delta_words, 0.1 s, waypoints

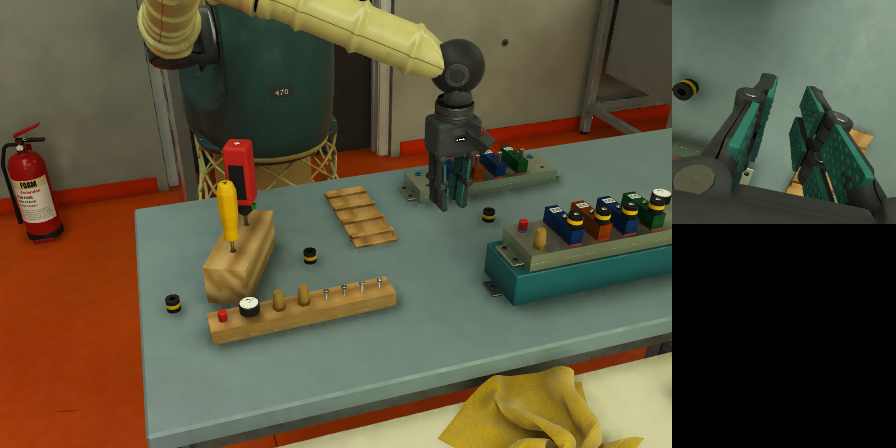R 186 571 1029, 0 100 0, -94 1 -33, 24. Base. Camera 677, -1 52 85, 100 2 0

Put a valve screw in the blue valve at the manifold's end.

R left 30 near 50 cw 37 B500500500
